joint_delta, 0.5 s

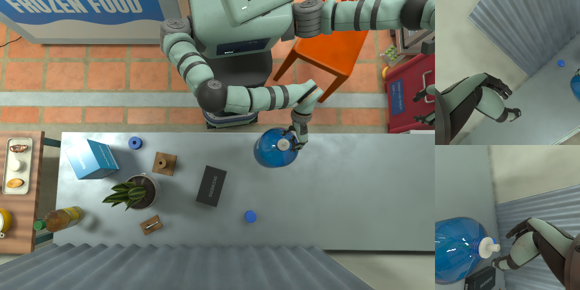R joints 130 15 -88 84 109 -110 106, 488 117 1031, 16 -42 -89, 95 30 3, 33, tips 12 8 105, 13 72 106, 6 37 61. L joints 139 86 -74 75 146 -128 64, 478 361 1324, 0 0 -100, -100 10 0, 32, tips 13 -17 104, 18 -62 105, 4 -62 105. Torso joints 186. Base. Camera 574 -143 1941, -12 1 -99, 14 99 -1

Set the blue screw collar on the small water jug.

R511503507491513494491507t500495500i500504500m500500501 L500500500500500500500499t500500500i500500500m500500500 B500500500
